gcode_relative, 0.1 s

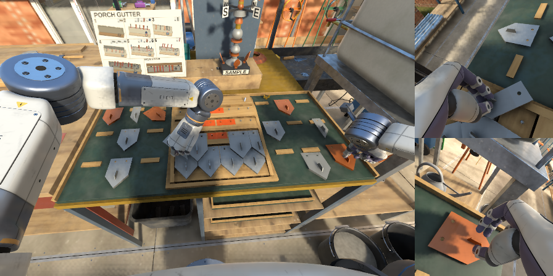R 434 -556 60, 15 -5 -99, 0 -100 5, 20, tips 15 29 125, 24 64 125, 6 64 125, -10 40 66, -21 39 59. L 491 64 95, 26 12 -96, 76 -63 13, 0, tips 15 -40 124, 23 -52 126, 6 -53 125, -9 -41 59, -21 -40 53. Base. Camera 128 -6 559, 65 -5 -76, -8 -100 0

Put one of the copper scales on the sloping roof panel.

T1 G91 G1 X0.0 Y0.0 Z0.0 A0.0 B0.0 C0.0 S20.4
T2 G91 G1 X-0.5 Y0.4 Z8.0 A1.0 B0.4 C-3.8 S0.4
